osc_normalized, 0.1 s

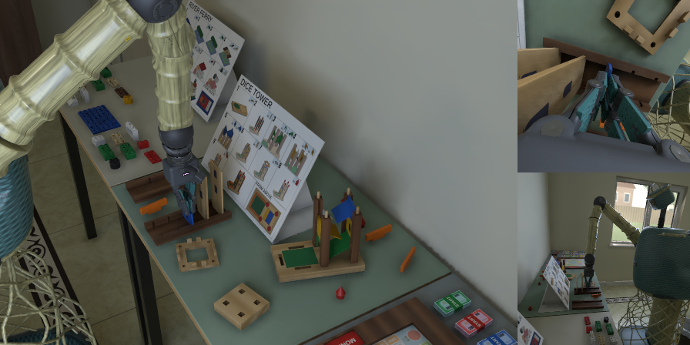R 555 -69 65, 3 0 -100, -99 -11 -3, 4. Base. Camera 216 -1400 1140, 31 75 -58, 92 -39 -2

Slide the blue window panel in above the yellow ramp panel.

[0.002, -0.001, 0.042, 0.000, 0.000, 0.000, 1.00, 0.000, 0.000, 0.000]
